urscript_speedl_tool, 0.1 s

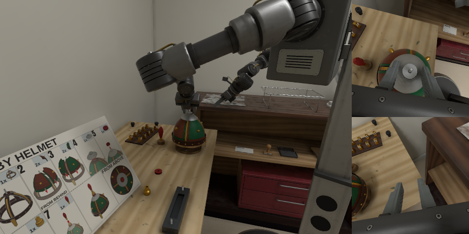R 247 338 1216, -61 72 34, 49 0 87, 29. L 73 318 1005, 15 79 60, 97 0 -25, 44. Base. Camera 524, 0 33 94, 100 -1 0

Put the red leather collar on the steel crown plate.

speedl(in_tool([0.000, 0.000, 0.000, 0.00, 0.00, 0.00]), a=5) # right
rq_move(189) # right
speedl(in_tool([-0.004, -0.001, -0.034, 0.00, 0.00, 0.00]), a=5) # left
rq_move(153) # left
set_base([0.000, 0.000, 0.00])
